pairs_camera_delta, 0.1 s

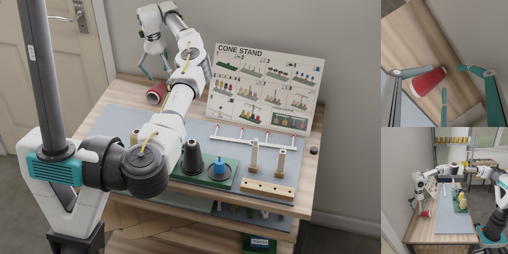R -117 -205 1757, 10 62 78, 98 -20 3, 72, tips 0 -42 199, 36 21 199, -37 21 199. Base. Camera 1103, -4 -74 -68

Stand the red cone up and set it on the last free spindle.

position x=+0 y=+1 z=+1 rotation rx=+0.1 ry=+0.0 rz=+0.0 grip=+1 thumb thumb_x=+0 thumb_y=+0 thumb_z=+0 index index_x=+0 index_y=+0 index_z=+0 middle middle_x=+0 middle_y=+0 middle_z=+0 | base forward=+0 left=+0 turn_left=+0.0
